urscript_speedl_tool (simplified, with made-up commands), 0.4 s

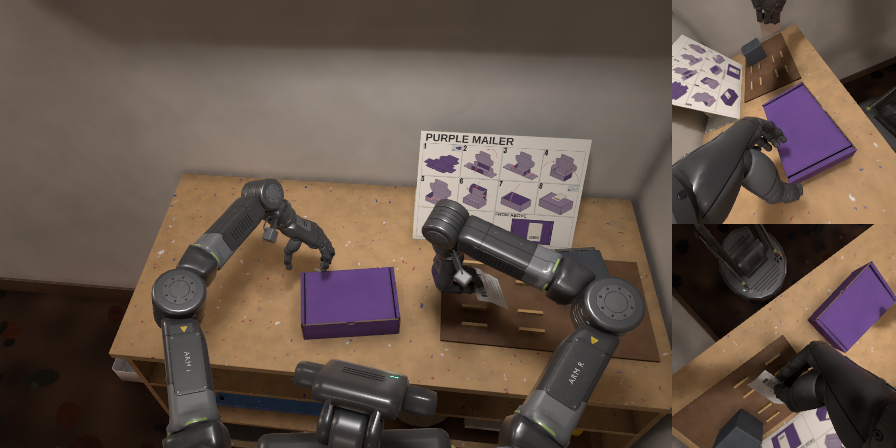R 244 1012 647, 75 65 11, -64 76 -9, 0, tips 15 40 123, 21 51 126, 4 50 123, -13 47 122, -27 49 109. L -123 1092 766, -13 97 -19, -99 -14 -5, 66, tips 15 -7 125, 21 -87 125, 4 -87 126, -12 -88 122, -27 -89 109. Base. Camera 1241, -4 77 63, 100 5 0

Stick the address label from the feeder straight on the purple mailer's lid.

right: speedl(in_tool([-0.052, 0.077, -0.084, 0.09, -0.56, -0.46]), a=5)
right: rq_move(255)
right: set_thumb([0.001, 0.003, -0.001])
right: set_index([-0.001, -0.003, 0.000])
right: set_middle([0.000, 0.000, 0.000])
right: set_ring([0.000, 0.000, 0.000])
right: set_little([0.000, 0.000, 0.000])
left: speedl(in_tool([0.000, 0.000, 0.000, 0.00, 0.00, 0.00]), a=5)
left: rq_move(80)
left: set_thumb([0.000, 0.000, 0.000])
left: set_index([0.000, 0.000, 0.000])
left: set_middle([0.000, 0.000, 0.000])
left: set_ring([0.000, 0.000, 0.000])
left: set_little([0.000, 0.000, 0.000])
set_base([0.000, 0.000, 0.000])
